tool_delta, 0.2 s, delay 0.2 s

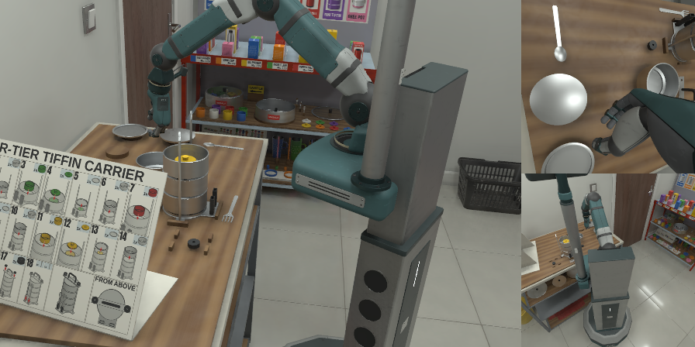R -288 628 1550, -45 69 56, 31 71 -63, 28, tips 15 20 125, 21 63 125, 4 64 125. Base. Camera 1620, 3 45 90, 100 -6 0

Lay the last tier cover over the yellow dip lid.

R505489555496484474486t500510499i500496499m500497499 B500500500
